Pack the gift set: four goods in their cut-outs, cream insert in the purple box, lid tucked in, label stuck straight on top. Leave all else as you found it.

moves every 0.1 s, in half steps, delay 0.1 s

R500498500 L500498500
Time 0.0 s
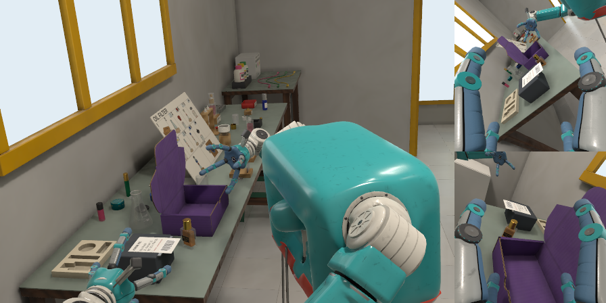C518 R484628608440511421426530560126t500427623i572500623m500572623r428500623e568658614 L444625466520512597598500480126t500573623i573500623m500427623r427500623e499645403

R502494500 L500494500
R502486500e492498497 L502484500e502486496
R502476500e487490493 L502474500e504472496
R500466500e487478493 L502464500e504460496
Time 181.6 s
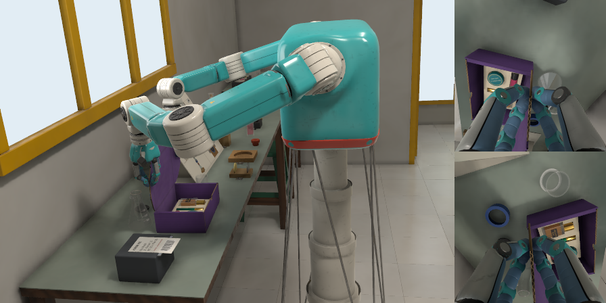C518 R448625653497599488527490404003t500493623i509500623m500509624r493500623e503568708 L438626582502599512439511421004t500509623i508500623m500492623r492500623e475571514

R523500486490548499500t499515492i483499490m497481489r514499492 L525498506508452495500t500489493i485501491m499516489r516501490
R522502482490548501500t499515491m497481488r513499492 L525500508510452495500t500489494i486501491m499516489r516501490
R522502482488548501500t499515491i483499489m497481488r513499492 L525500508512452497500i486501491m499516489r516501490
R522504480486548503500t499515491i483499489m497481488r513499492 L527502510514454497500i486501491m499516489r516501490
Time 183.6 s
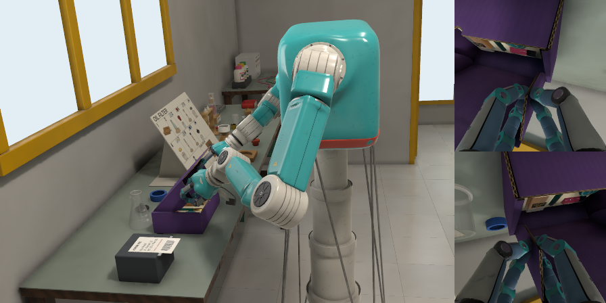C518 R468641639419555483461426445003t500494623i510500624m500510624r492500624e538608715 L462642587432557546517574434004t500508623i509500623m500491624r491500623e522609495

R509520493503496514500t498514491m495479486 L510512501503502514500m499519487
R506510495t498514491m495479486 L504504504501502506500m498519487
R504506496500498500500t498514492m495479487 Lm498519487
R504504496t498514492m495479487 Lm498519487
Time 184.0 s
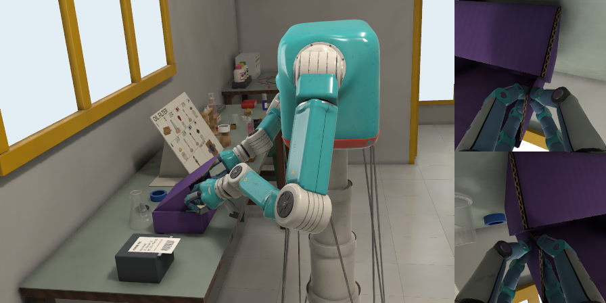C518 R470644638412545484471423443003t500494623i510500624m500510624r491500624e544612714 L464646587425546547507577436004t500508623i509500623m500491624r491500624e532613496

Rt498514492m495479487 Lm498519487
Rt498513492i482500489m497480487r513500493 Lm498519487
Rt499507497i491500496m498490495r506500497 Lt500492496i486500492m498517490r514500493
Rt500499500i501500500m500501500r499500500 Lt500494497i488500493m498515491r512500494
Rt500498500i502500500m500502500r498500500 Li490500494m498514492r510500495
Rt500497500i503500500m500502500r497500500 Lt500495497m498513492
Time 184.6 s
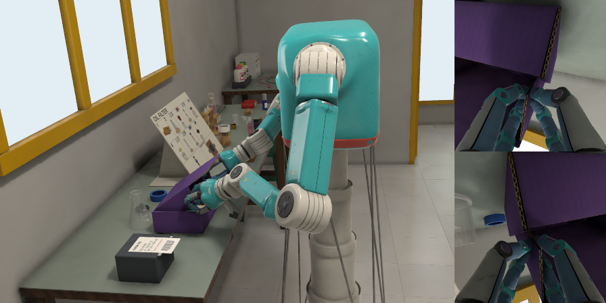C518 R470645638412545484471423444004t500493624i510500625m500511625r491500624e544612713 L464646587425546548507577436004t500508623i509500623m500491624r491500624e532613496

Rt500496500i503500499m500503499r496500500 Lt500496498i491500495m498512493r509500496
Rt500490500i508500499m500507499r492500500 Li492500495m499512493r508500496
Rt500488499i508500498m500507499r492500499 Lm499511493
Rt500489499i505500499 Lt500497499i493500496m499511494r508500497
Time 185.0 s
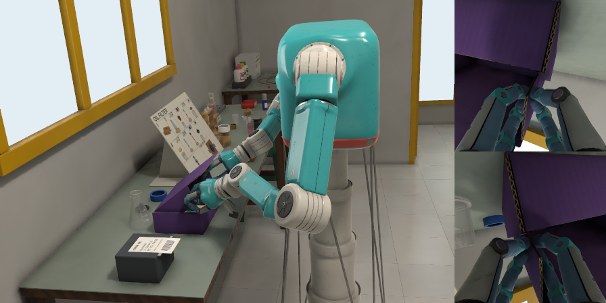C518 R470645638413546483471423443013t500488623i515500624m500514624r487500624e544612714 L464645587425546548507577436004t500508623i509500623m500491624r491500624e532613496

Rt500491500m500502500 Lm499511494r507500497
Rt500492501 Lm499510494
R506498501t500494502i498500500m500497499r502500500 Lm499510494
R512496501t500500501i493500498m500492497r507500498
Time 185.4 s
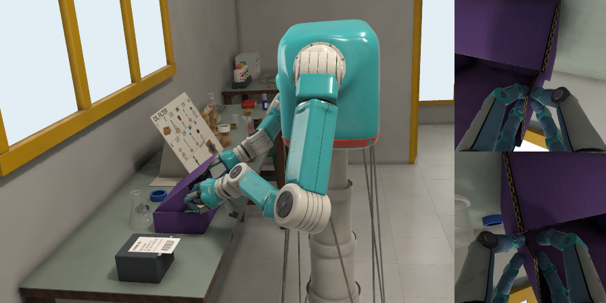C518 R470645638413545483471423443024t500482621i519500623m500519623r481500623e544612714 L464645587426546548506577436005t500508623i509500623m500491624r491500624e532613496

R522490498t500502501
R532482493t500503500
R536476499r505500498e511500511
R539476510
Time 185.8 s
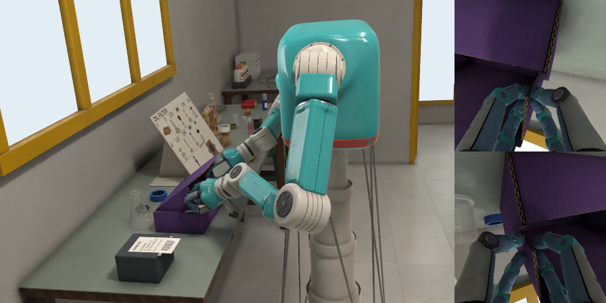C518 R473644638413546483471423443017t500482622i514500622m500512621r484500623e546612714 L464645588426546548506577436004t500508623i509500623m500491624r491500624e532613496

R537480529498500498500i501500500m500502500r501500499 Lt500498498i495500497m499509495r506500497
R532488547496502496500t500497502i507500502m500508502r494500502 Lt500497498m499510495r506500497
R529494552489504489500t500495501i509500501m500510501r491500502 Li494499497m499511494
R530498543478508480500t500496501i508500501 Li494499497r505499498
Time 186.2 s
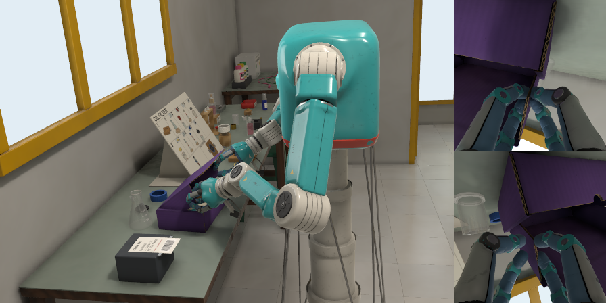C518 R482639642414547481470422445027t500483622i517500623m500522625r486500621e550611720 L465645589427546550505577437006t500508622i509500623m500490624r492500623e531613496

R530492525465512471500i504500501m500491496e523480536 Lt500496498i493500496m500509495r507500496
R533488507457518464500i501500500m500481494e516486523 Lm500510495
R531478489450522460500i499500500m500475493 L490506475
R528470477446526461500m500472491 Lt500497499
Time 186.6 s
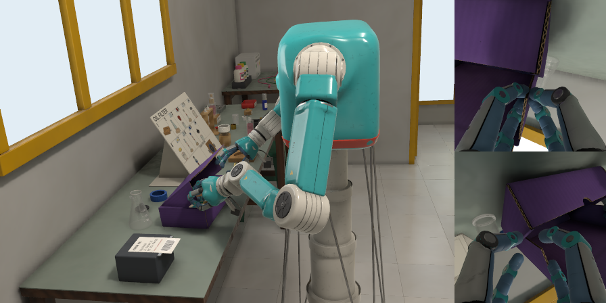C518 R488639643424559473451421464050t500479623i523500624m500542627r479500623e553607726 L466644591427545551505578438007t500507622i511500624m500487625r494500622e531613497

R525464462445530465500i499500500m500481494
R515460446447532467500m500498500 Lm500510495
R507458441451536470500m500504503e502544438
R498456438453540474500m500505503 Li493500497
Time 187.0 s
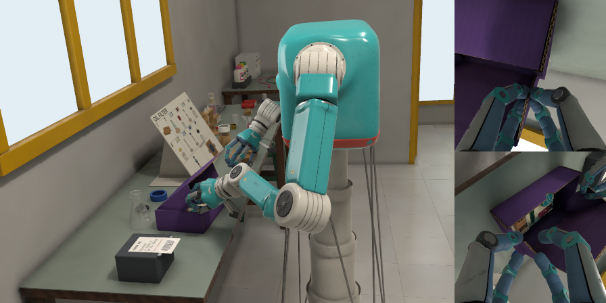C518 R494633636435567463427432506025t500479623i522500623m500517620r478500623e556612720 L464645588426546549506577436006t500508622i510500623m500488624r494500622e531612496

R488456435456544480500
R478458434461548490500m500502501
R468464441470550499500 L502500500502500500500
R463472449479550508500m500502501e512524388
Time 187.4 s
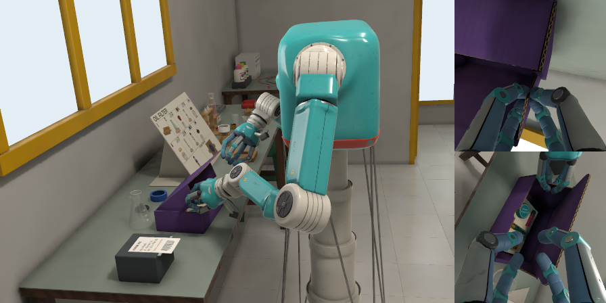C518 R491624622433563462427453550028t500479623i522500623m500520622r478500623e558623699 L464645588426546548506576436006t500508622i510500624m500488624r493500622e531613495

R468480461485540511500
R478486476491526509500
R485492489494514505500m500503501
R494496497498506502500
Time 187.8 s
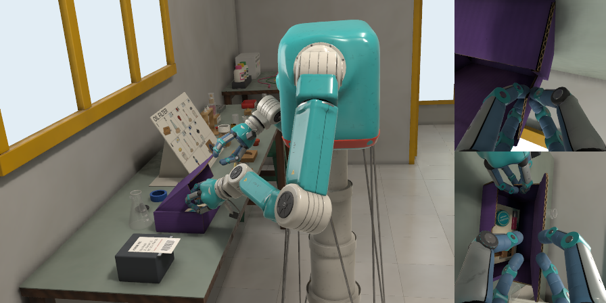C518 R485620614420555476449458575027t500479623i522500623m500519622r478500623e560626680 L464645587426546549506577436006t500508622i510500624m500488624r493500623e532613496

Rm500505502
hold
Rm500506502
R496500498 Lt500493496i487501493m500515493r511500494
R493502495500502498500i499500500m500505502 Lt500492495i486501492m500516491r512500493
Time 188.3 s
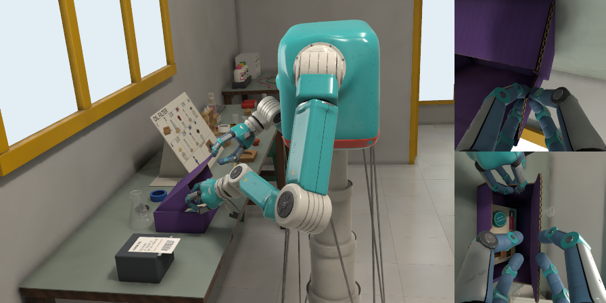C518 R484619614419554478451458577027t500479623i522500623m500519622r478500623e560626678 L464645587426546549506577436006t500508622i510500624m500488624r493500623e532613496

R487506491500502496500t500501499i496500498m500499500r503500499 Li486501492r513500493
R479512490500502496500t500505498i491500497m500493498r508500497 L502498502i486501492
R473516490500502496500t500508497i488500495m500489496r512500495 Li486501491
R473518490t500507497i489500495r511500495
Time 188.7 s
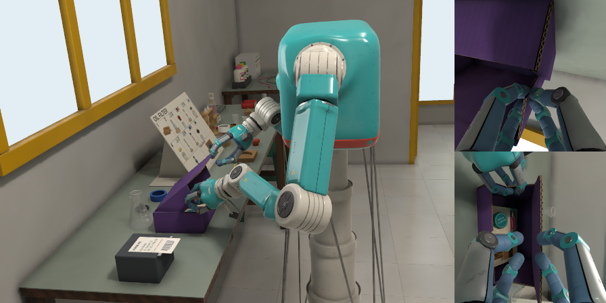C518 R482620612419556479452459578022t500480622i519500622m500515620r481500622e559626676 L464645587425546548506577436006t500507622i510500624m500488625r493500623e532613496

R477514494t500506498m500497500 Li486501491
R482512496i496500499m500500501r504500499 Li486501492m499515492r513501493
R488508497t500501501i499500501m500502502r501500501 Lt500497498i493501496m500508496r506500496
Rt500501500i497500500m500500501r503500500 Lt500501500i499500500m500501500r501500500
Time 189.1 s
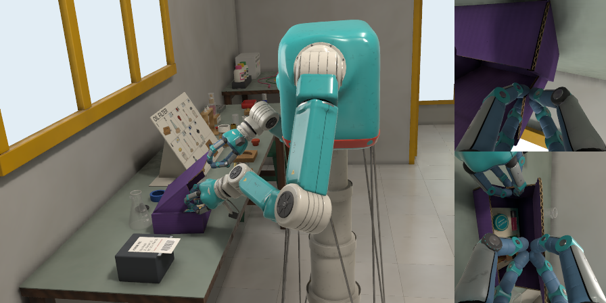C518 R478623611420556480453460578005t500488619i509500618m500506617r491500618e557626675 L463645587425546548506577436006t500507622i510500624m500488625r493500623e532613496

Rt500502500i496500499m500499501r504500499 Lt500502501i501500500m500499500r499500500
Rt500503499i495500498m500498500 Lt500503500i502500499m500498499r498500500
Rr504500498 Lt500504500i504500499m500496499r497500499
Rt500502499i495500498m500497499r504500498 Lt500509500i508500499m500492499r491500499
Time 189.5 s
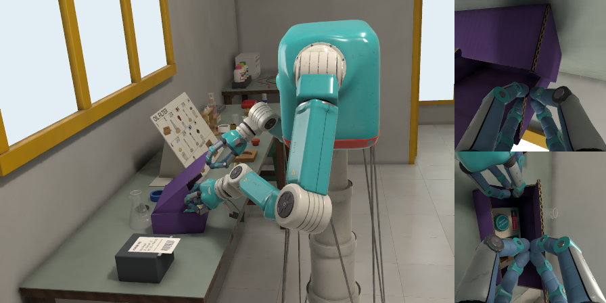C518 R477623611420556480453460578003t500490619i508500619m500507618r492500619e557626675 L464646587425546548506577436009t500509622i512500624m500486625r490500624e532613496

Rt500502500 Lt500510500m500494499r490500499
Rr504500498 Lt500507501i504500500m500497499r493500500
Rm500497499r505500498 Lt500502501
R498500500500500500500t500497502i503500502m500504503r497500502 Lr500500501
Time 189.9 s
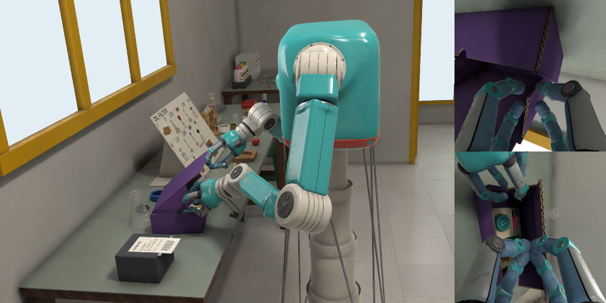C518 R477624611420556480452460578002t500491620i508500619m500506618r492500619e557626675 L464645588426546549506577436025t500519622i519500623m500481623r482500622e532613496

Ri502500502r498500502
Rt500499503i502500504m500504505r497500504
Rt500501502i500500502m500501503r500500503
Rt500503501i497500501m500499502r502500502
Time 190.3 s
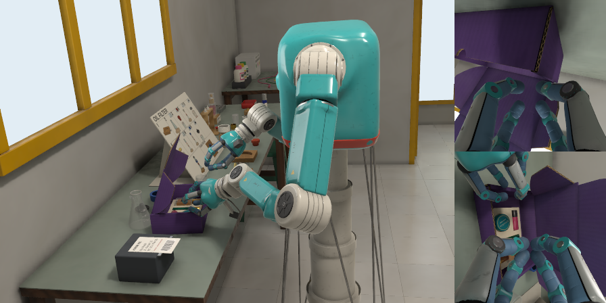C518 R477624611420556480452460578008t500489622i510500622m500510621r489500621e557626675 L464645588426546549506577436025t500519623i519500623m500481623r481500623e532613496

Rt500505500i495500500m500495500r505500500
Rt500505500i495500500m500495500r506500500
Rt500505500i495500500m500494500r506500500
Rt500502499i497500498m500497498r503500498 Lt500501500r499500500
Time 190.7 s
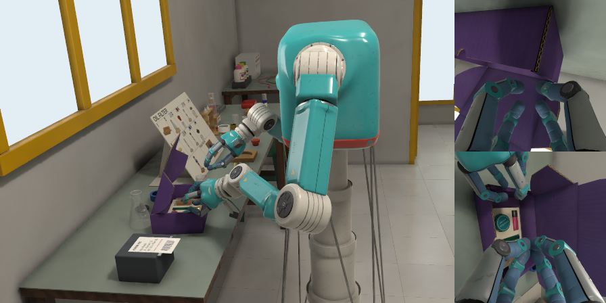C518 R477624611420556480452460578003t500492624i508500624m500509624r491500624e557626675 L464645588426546549506577436025t500519623i519500623m500481623r481500623e532613496

Rt500506497i491500496m500492496r508500496 L504496500t500503500i503500500m500498500r497500500
Rm500491496r509500496 L512492497500502500500
Rt500506497r508500496 L524486494m500498500
Rm500492496r508500496 L535480493500504500500i501500500
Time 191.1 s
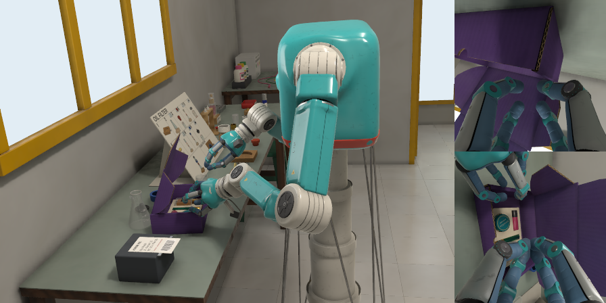C518 R477624611420556480452460578001t500493624i507500624m500507624r493500624e557626675 L465645587426546549506577436028t500521623i521500623m500480623r479500623e532612495

L541478484500504500500t500508500i508500500m500491500r491500500
L536478473500504500500t500515500i515500500m500484500r485500500
L520482458m500486500
L507486443e511454449
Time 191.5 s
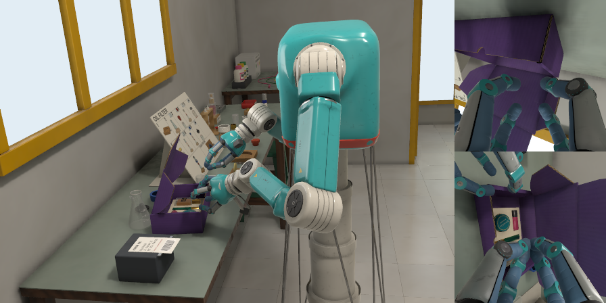C518 R477624611420556480452460578000t500493624i507500624m500507624r493500624e557626675 L473641584428546551504577436043t500529623i527500623m500472623r472500624e537609489

Rm500493496 L499492444500502500500e508454453
Rt500505497 L494494458e509468469
Rr507500496 L498496478e507484485
L499496492e501494494
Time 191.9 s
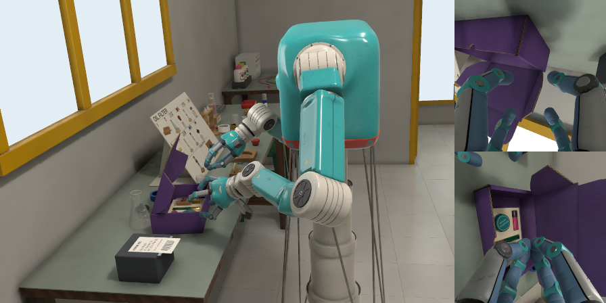C518 R477624611420556480452460578001t500493624i507500624m500507624r493500624e557626675 L473639573428546552503577436060t500537623i536500623m500464623r464500623e539601480

Ri493500496
L500498500
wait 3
L500500500
Rt500504497
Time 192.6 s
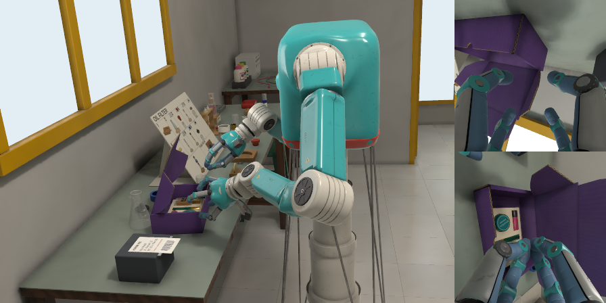C518 R477624611420556480452460578001t500493624i507500624m500507624r493500624e557626675 L473639572428546552503577436060t500537623i536500623m500463623r464500623e539600479

Rm500494496 L500500500
hold
Ri494500496r506500496
L498496498t500505500i505500500m500495500r495500500
Ri494500497r506500497 L489488495498500496500t500513500i513500500m500487500r487500500
